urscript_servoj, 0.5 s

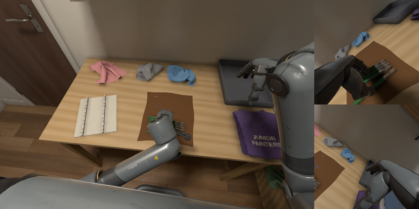R joints 17 31 -6 144 27 -115 34, 462 -230 308, 0 0 -100, 100 0 0, 96, tips 17 -13 122, 29 106 123, 6 107 125, -18 107 121. L joints 0 15 -55 115 -21 -82 56, 419 5 46, 0 0 -100, -100 1 0, 40, tips 17 -19 124, 26 -75 125, 6 -75 125, -15 -75 121. Torso joints 666. Base. Head 8 55. Camera 121 10 650, 57 8 -82, 14 -99 0
servoj([0.2907, 0.5485, -0.0976, 2.5101, 0.4747, -2.0091, 0.5990]) # right
rq_move(0) # right
set_thumb([0.017, -0.013, 0.122]) # right
set_index([0.029, 0.106, 0.123]) # right
set_middle([0.006, 0.107, 0.125]) # right
set_ring([-0.018, 0.107, 0.121]) # right
servoj([0.0086, 0.2632, -0.9578, 2.0055, -0.3745, -1.4263, 0.9827]) # left
rq_move(149) # left
set_thumb([0.017, -0.019, 0.124]) # left
set_index([0.026, -0.075, 0.125]) # left
set_middle([0.006, -0.075, 0.125]) # left
set_ring([-0.015, -0.075, 0.121]) # left
set_torso([0.666])
set_base([0.000, 0.000, 0.0000])
set_head([0.1387, 0.9609])

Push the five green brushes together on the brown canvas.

servoj([0.0192, 0.2567, -0.9438, 1.9943, -0.3657, -1.4279, 0.9802]) # left
rq_move(97) # left
set_thumb([0.017, -0.009, 0.124]) # left
set_index([0.027, -0.084, 0.125]) # left
set_middle([0.006, -0.085, 0.125]) # left
set_ring([-0.016, -0.085, 0.121]) # left
set_base([0.000, 0.000, -0.0001])
